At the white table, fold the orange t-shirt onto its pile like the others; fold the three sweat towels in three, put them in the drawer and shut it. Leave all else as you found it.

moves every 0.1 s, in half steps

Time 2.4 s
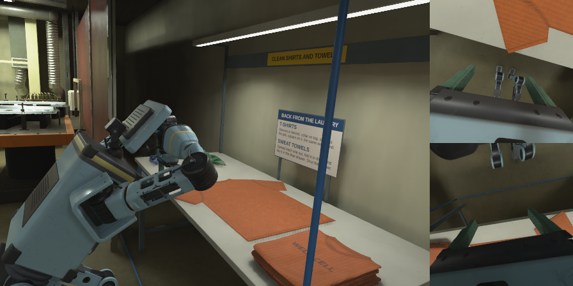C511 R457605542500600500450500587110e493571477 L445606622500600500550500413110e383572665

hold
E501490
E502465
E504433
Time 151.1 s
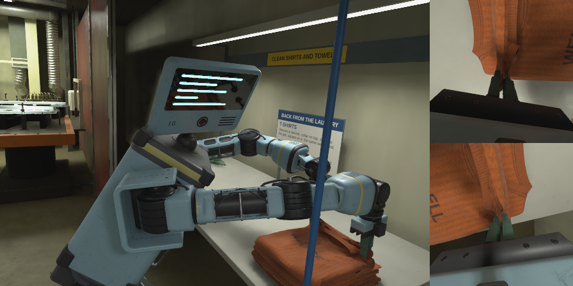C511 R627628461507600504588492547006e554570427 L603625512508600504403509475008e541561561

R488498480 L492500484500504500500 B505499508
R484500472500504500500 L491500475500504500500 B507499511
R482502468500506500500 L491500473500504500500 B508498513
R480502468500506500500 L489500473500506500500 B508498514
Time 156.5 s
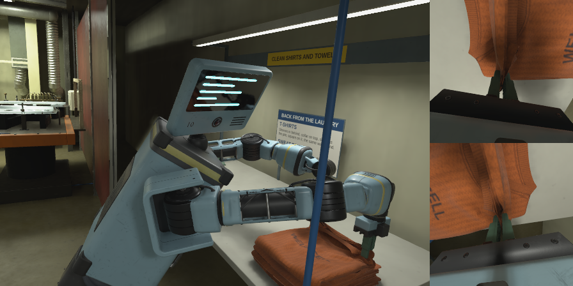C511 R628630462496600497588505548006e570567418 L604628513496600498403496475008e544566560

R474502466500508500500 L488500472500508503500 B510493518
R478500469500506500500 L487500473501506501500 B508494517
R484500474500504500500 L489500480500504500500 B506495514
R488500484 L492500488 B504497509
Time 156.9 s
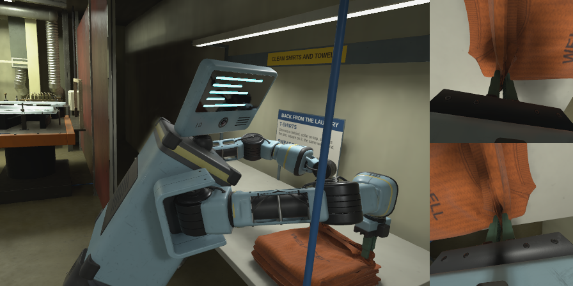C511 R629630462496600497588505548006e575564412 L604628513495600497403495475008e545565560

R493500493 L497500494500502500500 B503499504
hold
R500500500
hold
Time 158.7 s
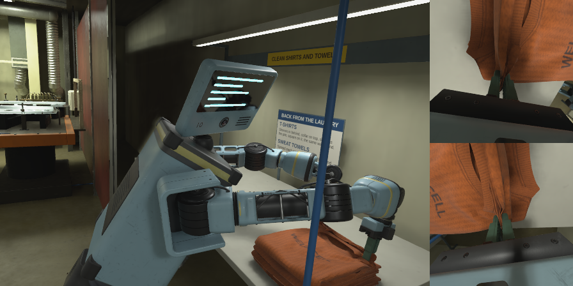C511 R631633464478597489585525546006e578572429 L606632514478597488409475466008e547574550

L500506500500498503500
hold
L501504499
hold
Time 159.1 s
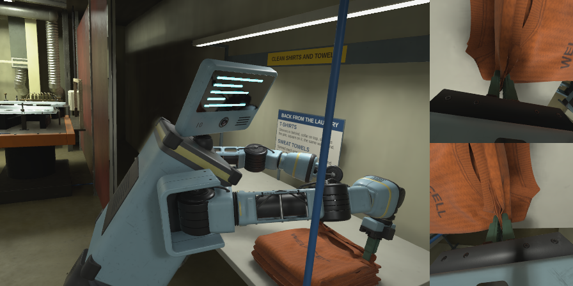C511 R631633464477597488585526546007e578572430 L606632514477597487410474465008e547575549

hold
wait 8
R501502499 L501498499
R501498499500500500511 L503494500500500500510
R501498499
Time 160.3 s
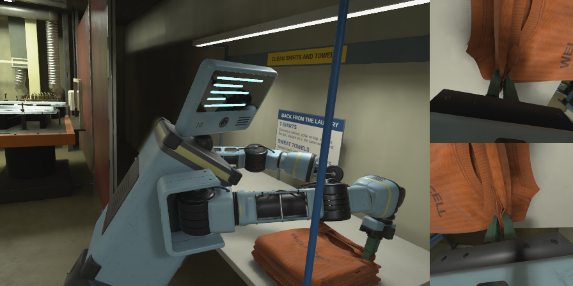C511 R631633464477597488585526546017e578572430 L607631514477596487410474465017e547575549

hold
hold
hold
hold
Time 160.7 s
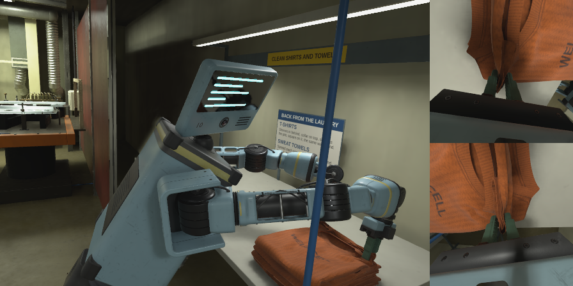C511 R631633464477597488585526546018e578572430 L607631514477597487410474465018e547575549

hold
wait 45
R504498502501500499505 L503498503503500497505
R508496503502500496511 L507498505503498494511
R511496506503500494500 L511496506503498494500
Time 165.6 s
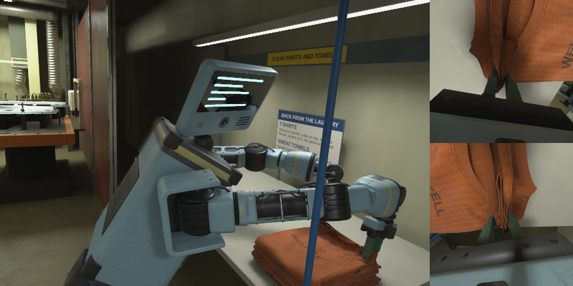C511 R632632464479597489586524546029e578572430 L608631514480597489410477464018e547574549

R512496508505500493507 L512496508505498493517
R514496509503500492500 L515496508505498493500
R517496509503500492504 L517498509506498492522
R519496512505498490500 L518500511505498490500
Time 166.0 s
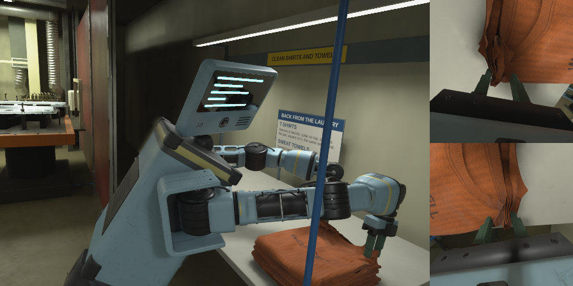C511 R635631466485598492587517547040e578571430 L611630516485599492409483462040e547573549

R521498514506500489500 L521498514506498489500
R523498514508500488500 L525498515508498488500
R528498515509500486505 L526498514509500486504
R529500517508500485500 L528500515508500485500
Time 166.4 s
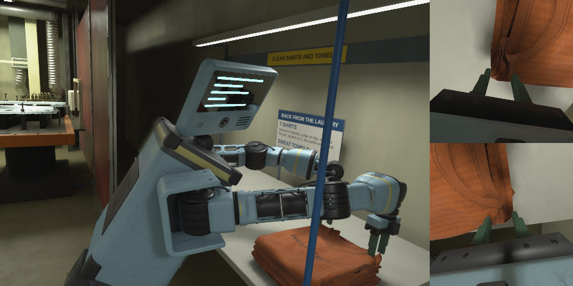C511 R641631469494600497588506548045e578571431 L616630519495600498408494460044e547572549

R527500518508500485500 L529500517508500485500
R527498518508500485500 L530498518506500486500
R529498517508500488500 L530498516506500486500
R528496515508500488500 L528498515508500488500
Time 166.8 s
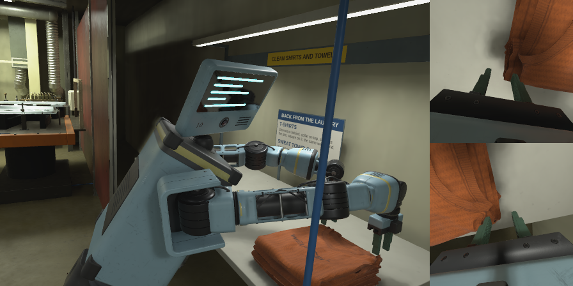C511 R647631473505600503588495548045e578571432 L623630523505600503408506460044e547572548

R523496514508500488500 L525496515508500488500
R517492509506500489500 L517492509506500489500
R508490506505500490500 L508490503505500490500
R506482503505500493500 L503484503503500494500
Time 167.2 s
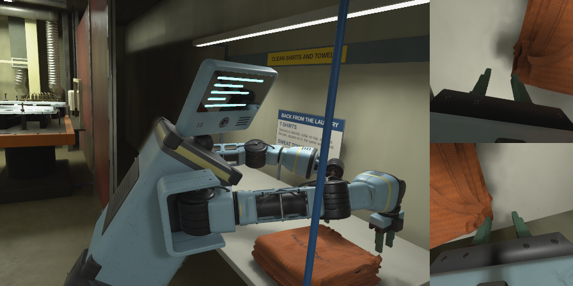C511 R650629474512599507587486547045e578570430 L626628525513599507409514461044e547570549

R503476500 L501476501502500496500
R500470500500500497500 L500470500
R500468500500500497500 L500466500500500497500
R500466500 L500464500
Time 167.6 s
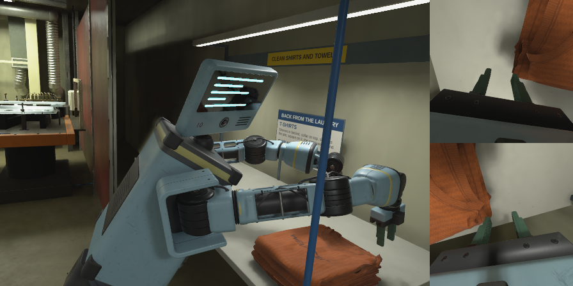C511 R650622474514599508587484547045e578567428 L626621525515599508410517461044e546566550

R499470499501500499500 L499470499501500499500
R500482500 L500482500
hold
L500500500
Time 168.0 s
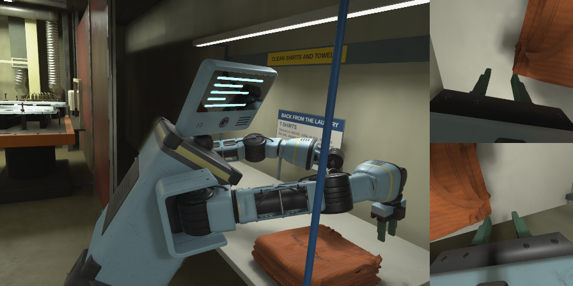C511 R650619474515599508587483547045e578565428 L626618525515598508410517461044e546564550

hold
hold
B499501500
B499503501
B498505501
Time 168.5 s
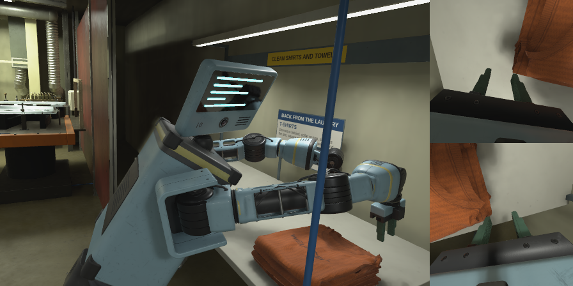C511 R650619475515599508587483547045e577565429 L625618525515598508410517461044e545564551

R499498501 B497508501
B496510502
B496512503
B495514503
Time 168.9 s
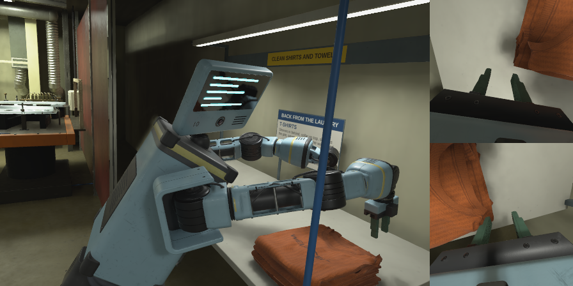C511 R647619480515599508586483548045e575565433 L622618531515599508410517460044e542564555

B494516503
B493518503
B492520504
B491522505
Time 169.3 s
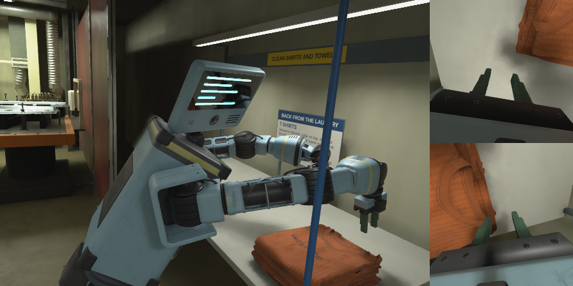C511 R642619489515599508586483549045e571565440 L616618539515599508410517459044e537564562

B491524505
B490526505
B490527505
B489529506
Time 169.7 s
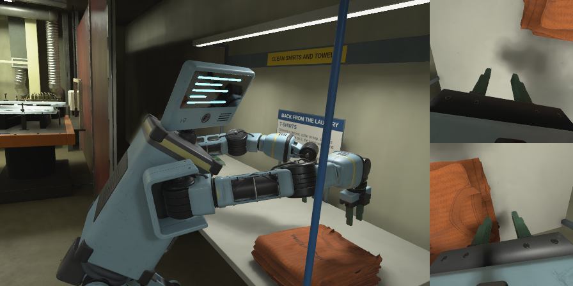C511 R634619502515599509585483550045e565565452 L608618552515599509411517458044e529564573

B488530506
B487532506
B487533507
R500500500 B487535507
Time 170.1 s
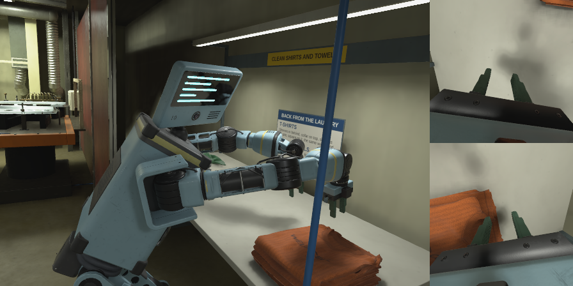C511 R626619515514599509584483551045e556565465 L599618564515599509412517456044e518564586

B487536507
B486536507
L500500500 B485537508
B485539508
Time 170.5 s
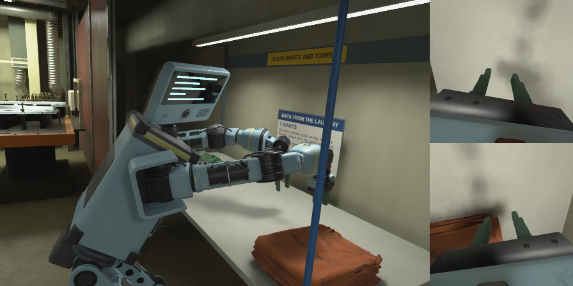C511 R614619535514599509583483553045e547565481 L586618583514599509413517454044e506564601

B485539508
B485540508
B484540508
B484540508
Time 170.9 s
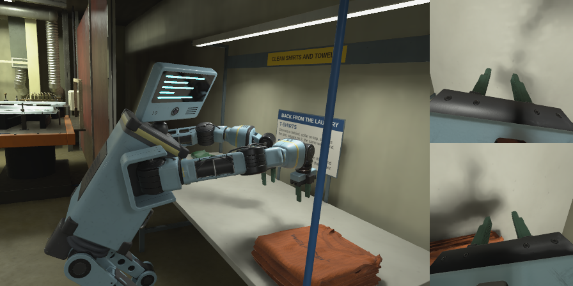C511 R602619554514599509582483555045e536565498 L573618601514599510414517452044e493564616

B484541508
B484541508
B484541508
B485540508
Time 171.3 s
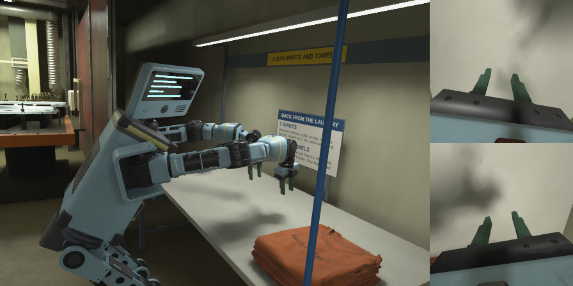C511 R589619573514599510580483557045e524565515 L559618619514599510415517450044e478564632

B485540509
B484540509
B484540508
B485539507
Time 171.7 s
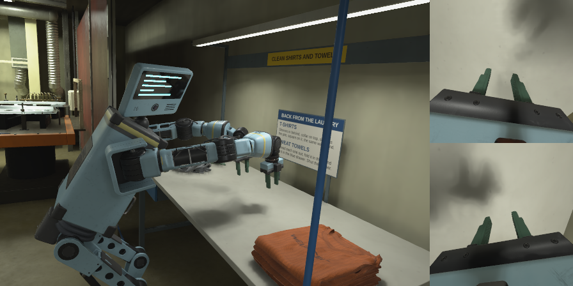C511 R577619589514599510579483559045e513565532 L546618635514599510416517448044e463564648

B486538507
B486537508
B486537508
B486536507
